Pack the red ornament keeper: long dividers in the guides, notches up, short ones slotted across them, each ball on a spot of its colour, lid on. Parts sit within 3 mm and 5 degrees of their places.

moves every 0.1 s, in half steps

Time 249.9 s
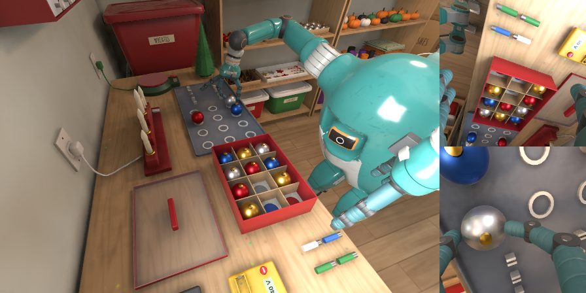C543 R503621461476597493404476485102t500432645i512499640m488604627e573566515 L560581300485597521419500441126t500575645i512426647m488426647e640529265

Rm500499502
R500500500m500498502
Rm500499501
Rt500505500i500496497m500501499
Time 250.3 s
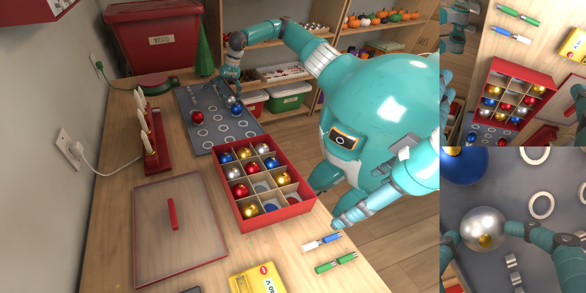C543 R503621461476597493404475485101t500432645i512499640m488602630e573567515 L560581300485597521419500441126t500575645i512426647m488426647e640529265

Rm500502499
Rt500505500i500496497
Rt500505500i500497498
Rt500506500i500496497
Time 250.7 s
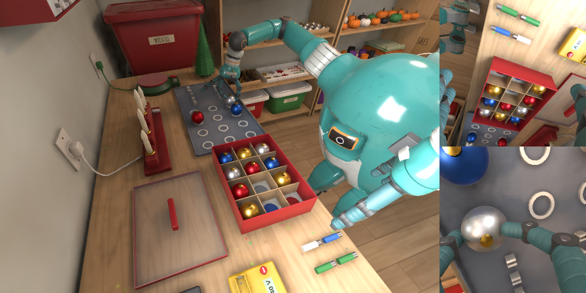C543 R503621461476597493404475485095t500437645i512496638m488604628e573567515 L560581300485597521419500441126t500575645i512426647m488426647e640529265

Rt500507500i500495496m500501499
Rt500508501i500494496
Rt500509501
Ri500494496
Rt500507502
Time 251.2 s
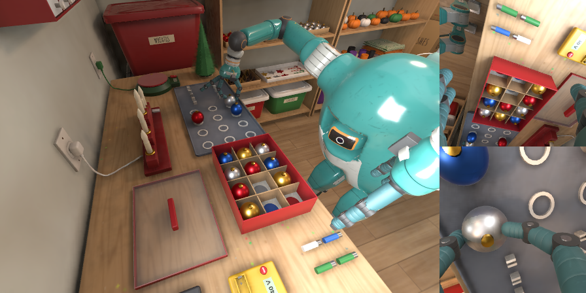C543 R503621461476597493404475485094t500439645i512497638m488605627e573567515 L560581300485597521419500441126t500575645i512426647m488426647e640529265

hold
hold
R500490500
R500478500
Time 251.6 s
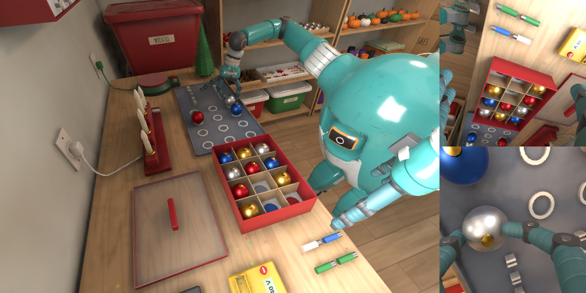C543 R503621461476597493404475485094t500439646i512497638m488605627e573567515 L560581300485597521419500441126t500575645i512426647m488426647e640529265

R500466500
R500452497
R501432488
R504420475498502499500
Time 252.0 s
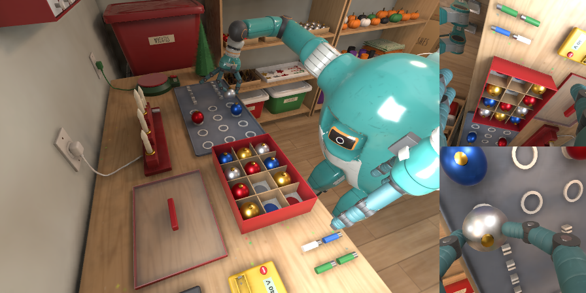C543 R503610460476597493404475485094t500439646i512497638m488605627e572566514 L560581300485597521419500441126t500575645i512426647m488426647e640529265

R508438449500510497500
R511468421501518496500
R513488402501520496500
R515496394498522496500
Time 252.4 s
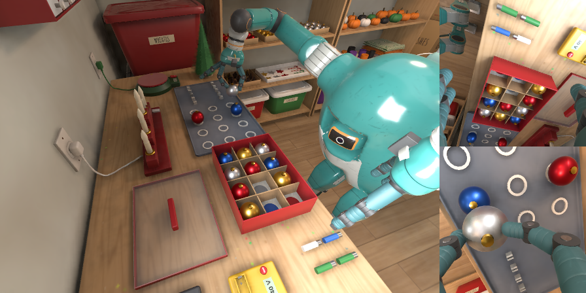C543 R505601448477597495403477494094t500439646i512497638m488605627e561557509 L560581300485597521419500441126t500575645i512426647m488426647e640529265

R517500390498522496500
R517500390498522496500
R517500390498520496500
R516500392498520496500e432448414
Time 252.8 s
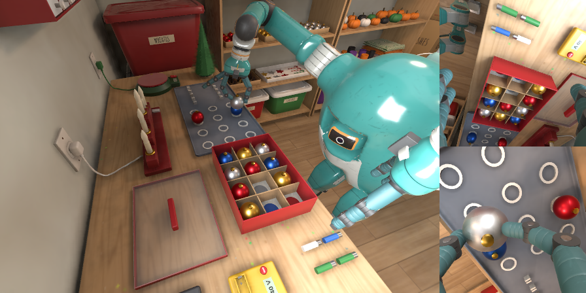C543 R509601422480598499403480511094t500439646i512497638m488605627e544547494 L560581300485597521419500441126t500575645i512426647m488426647e640529265

R517500393498522496500e439448407
R517498393498522496500e444456401
R519500392498522496500e451462396
R516500392498522496500e459468392
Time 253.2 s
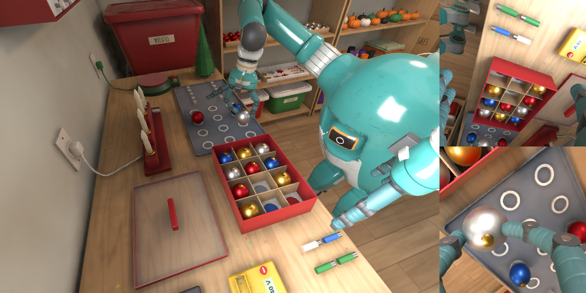C543 R513602399483599501405483527094t500439646i512497638m488605627e531537473 L560581300485597521419500441126t500575645i512426647m488426647e640529265

R516498392498520496500e465474389
R517498390498520496500e474478388
R517500393498520496500e483482390
R519500392498522496500e489488387
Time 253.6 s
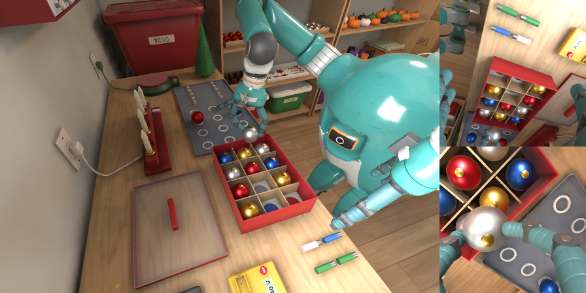C543 R517601379486599503409486540094t500439646i512497638m488605627e526532448 L560581300485597521419500441126t500575645i512426647m488426647e640529265

R517500393498522496500e496494392
R516500395498520496500e502500394
R515500404498520496500e506504405
R511502421498518499500
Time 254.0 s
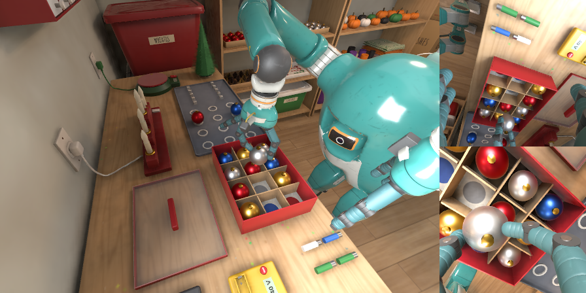C543 R521601354490599505417489555094t500439646i512497638m488605627e526531425 L560581300485597521419500441126t500575645i512426647m488426647e640529265

R508512449498510499500
R504520475
R500514493
R498506499499500502500
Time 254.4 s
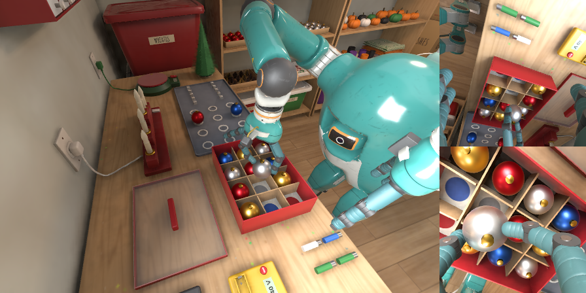C543 R522604347491599505420490559094t500439646i512497638m488605627e526533417 L560581300485597521419500441126t500575645i512426647m488426647e640529265

hold
hold
R502516501498502499500
R503532502
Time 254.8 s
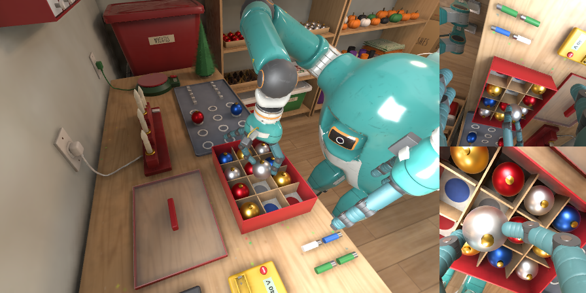C543 R522606347491599505420490560094t500439646i512497638m488605627e526534418 L560581300485597521419500441126t500575645i512426647m488426647e640529265

R503544502498502499500
R502550501
R500550500498500499500e491518496
R500546500e494514495
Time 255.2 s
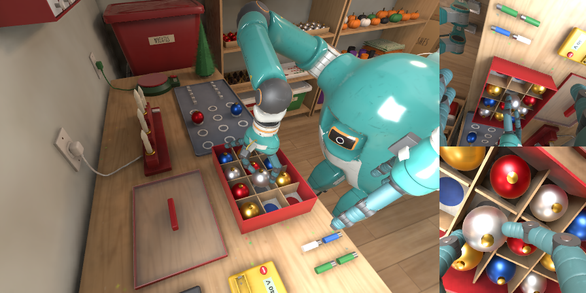C543 R522616347492600504421491561094t500439646i512497638m488605627e524538417 L560581300485597521419500441126t500575645i512426647m488426647e640529265

R500534500
R500522500
R500516500
R500514500
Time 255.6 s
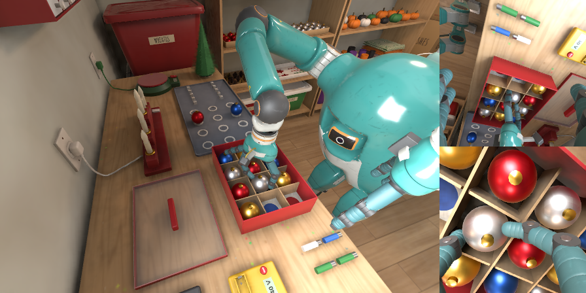C543 R522621347492600504421491561094t500439646i512497638m488605627e523540416 L560581300485597521419500441126t500575645i512426647m488426647e640529265

R500510500
hold
hold
hold
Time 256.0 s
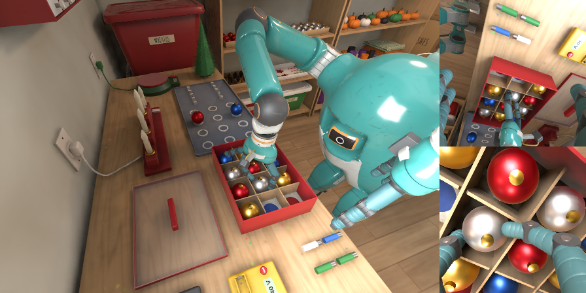C543 R523623347492600503421491561094t500439646i512497638m488605627e522541416 L560581300485597521419500441126t500575645i512426647m488426647e640529265

Rt500500499i500499499m500501499
hold
Rt500501500
hold
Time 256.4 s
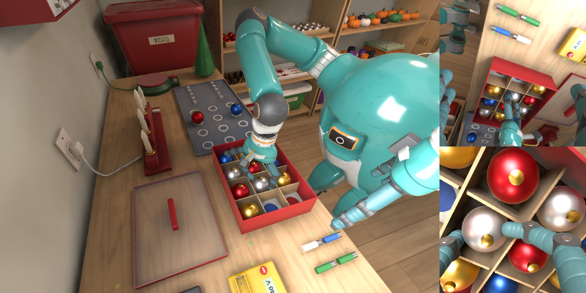C543 R522623347492600504421491561096t500438645i512497637m488605626e522541416 L560581300485597521419500441126t500575645i512426647m488426647e640529265

hold
Rt500499500i500501501
Ri500502501
Rt500498500
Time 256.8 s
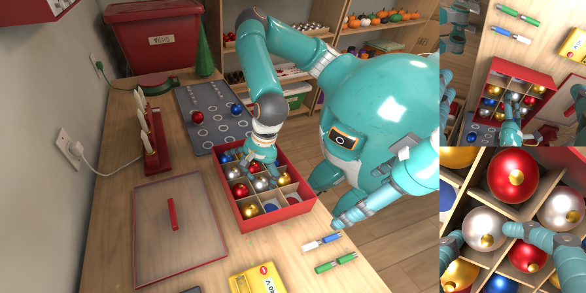C543 R523623347492600504421491561097t500437645i512498638m488605626e522541416 L560581300485597521419500441126t500575645i512426647m488426647e640529265

hold
Ri500501501
Rt500499500
Rt500499500
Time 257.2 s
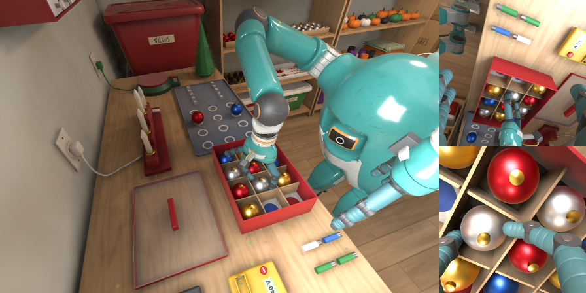C543 R523623347492600503421491561099t500435645i512498638m488605626e522541416 L560581300485597521419500441126t500575645i512426647m488426647e640529265

Rt500499500
Rt500499500
Rt500499500
Rt500499500
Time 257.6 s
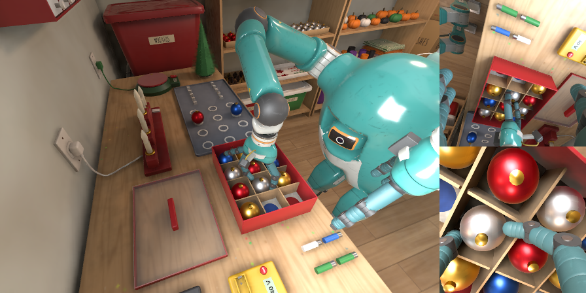C543 R523623347492600504421491561100t500434645i512498638m488605626e522541416 L560581300485597521419500441126t500575645i512426647m488426647e640529265

Rt500499500
Rt500498500
R500498500t500498499
R500496500t500497499
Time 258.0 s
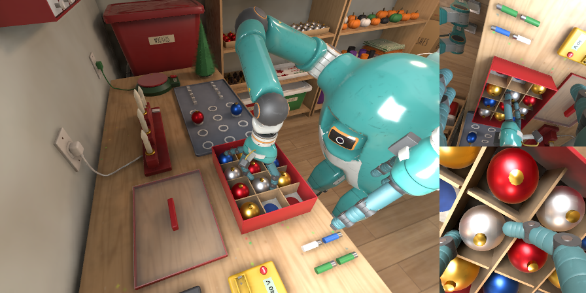C543 R522622347492600504421491561101t500433645i512498638m488605626e522541416 L560581300485597521419500441126t500575645i512426647m488426647e640529265

R500494500i500502501
R500492500i500501501
R501488498t500499500
R501484498i500499500
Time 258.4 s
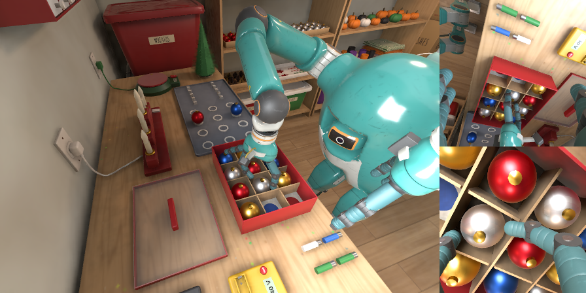C543 R522620347492600504421491561103t500432645i512500639m488605626e523540416 L560581300485597521419500441126t500575645i512426647m488426647e640529265

R502474501
R502456501
R499444512
R496446535500498503500
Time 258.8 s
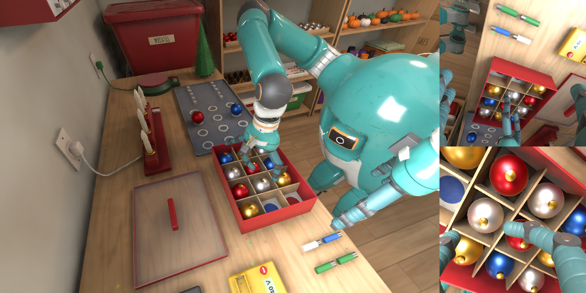C543 R522611349491600503421491560103t500432645i512498639m488605626e524537419 L560581300485597521419500441126t500575645i512426647m488426647e640529265

R492460564500496503500t500501501i500500501e505470564
R490478590502494504500e504476585
R487494608503494502500e501488598
R486502612505494504500t500499500
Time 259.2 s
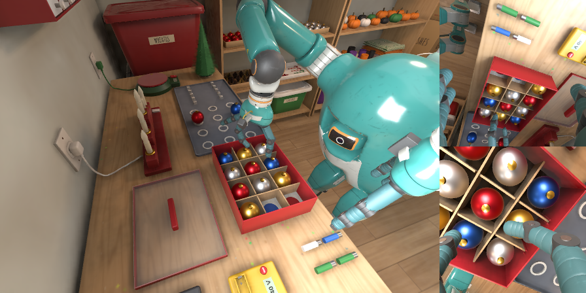C543 R520607368489599504419488557102t500432646i512499640m488605626e524532436 L560581300485597521419500441126t500575645i512426647m488426647e640529265

R487500610504494505500
R489502612504496505500
R487500610504494505500
R486500612505494504500e531514608
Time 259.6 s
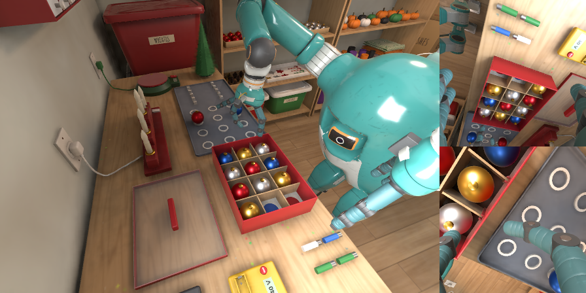C543 R517607392484599505417484553103t500431646i512499640m488605626e527534460 L560581300485597521419500441126t500575645i512426647m488426647e640529265

R486500612503494502500e540518607
R489500609502494504500
R488500613504494505500
R488502613505496504500
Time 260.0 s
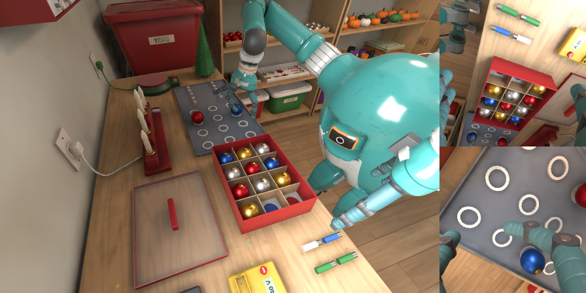C543 R514607416481598506415481549103t500431646i512499640m488605626e537540484 L560581300485597521419500441126t500575645i512426647m488426647e640529265

R489500612505496504500
R487500610504494505500
R487504608504494505500
R490512597505496504500
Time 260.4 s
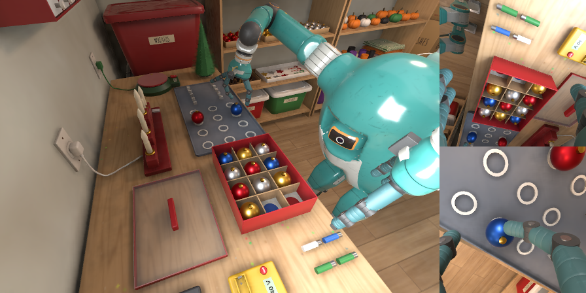C543 R511607439478597506414477545103t500431646i512499640m488605626e552552503 L560581300485597521419500441126t500575645i512426647m488426647e640529265

R493520572503496502500
R497526538
R498524513502500501500
R499514502
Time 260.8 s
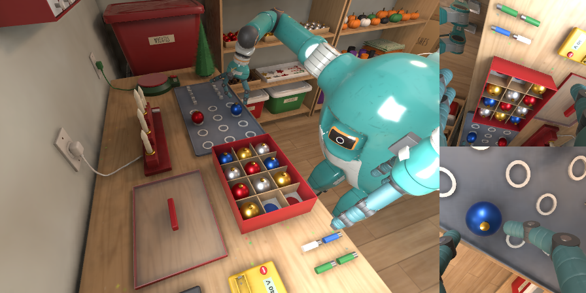C543 R510612447477597507413476543103t500431646i512499640m488605626e560558509 L560581300485597521419500441126t500575645i512426647m488426647e640529265

hold
hold
hold
R500516500t500501500m500499501
R501532498501500498500
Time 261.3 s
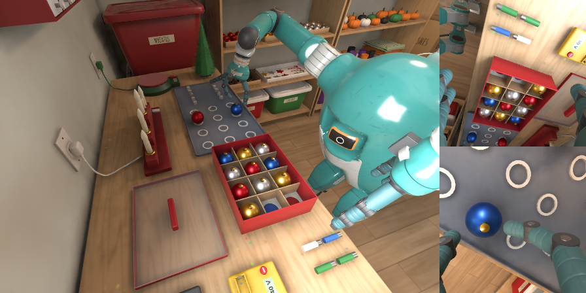C543 R510614447476597507413476544103t500432646i512499640m488605626e560558508 L560581300485597521419500441126t500575645i512426647m488426647e640529265

R503536500
R503530500
R500522500
R497516500
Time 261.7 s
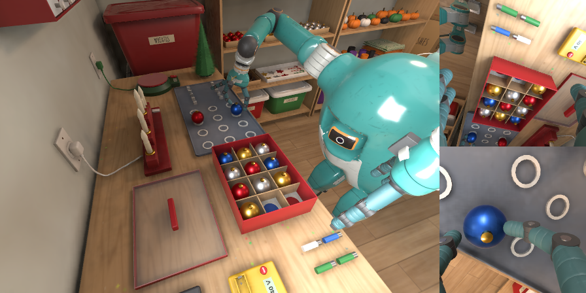C543 R511620447477597508413476543102t500432646i512499640m488605627e559558508 L560581300485597521419500441126t500575645i512426647m488426647e640529265

R497508500
hold
hold
Rt500504500i500497497
hold
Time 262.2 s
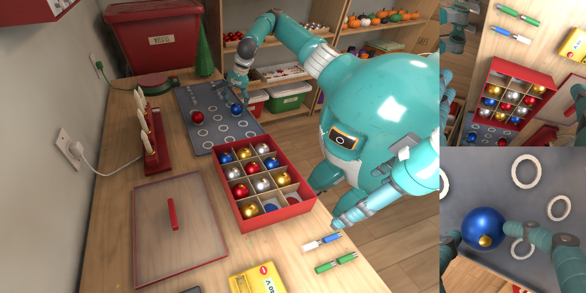C543 R510621447477597508413476543099t500435646i512497639m488605627e559558508 L560581300485597521419500441126t500575645i512426647m488426647e640529265

Rt500504500i500497497
Rt500505500i500497497
Rt500505500
Rt500505500i500496497
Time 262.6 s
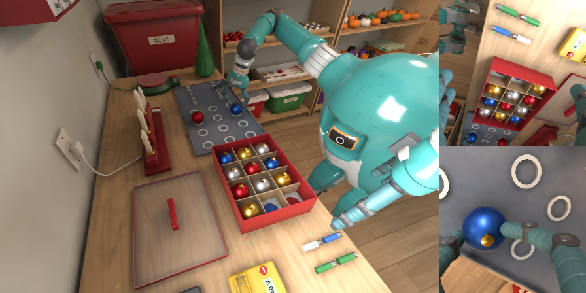C543 R510621447477597508413476543095t500438645i512496637m488605627e559558508 L560581300485597521419500441126t500575645i512426647m488426647e640529265

Rt500506500i500494496
Rt500507500
Rt500508501
Rt500509502
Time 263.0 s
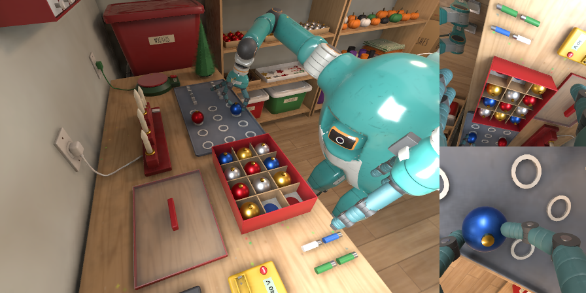C543 R510621447477597508413476543094t500439645i512496637m488605627e559558508 L560581300485597521419500441126t500575645i512426647m488426647e640529265

Rt500507502i500494496
hold
hold
R500492500
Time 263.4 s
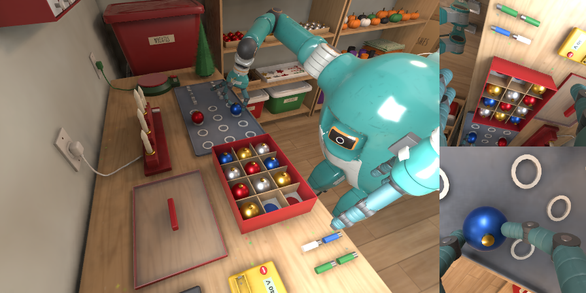C543 R511621447477597508413476543094t500439646i512497637m488605627e559558508 L560581300485597521419500441126t500575645i512426647m488426647e640529265

R500480500
R500466500
R498452499
R502432491
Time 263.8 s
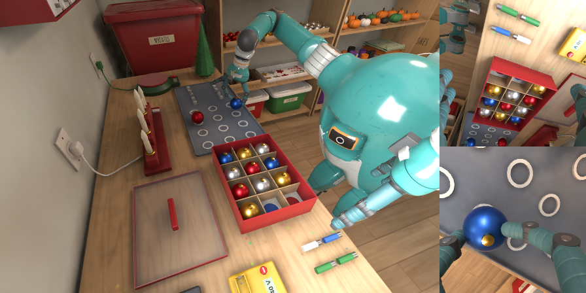C543 R510614447477597508413476544094t500439646i512497637m488605627e560557508 L560581300485597521419500441126t500575645i512426647m488426647e640529265

R502418477
R508438443498502499500
R511468411500504497500
R512488397501504496500e425444429
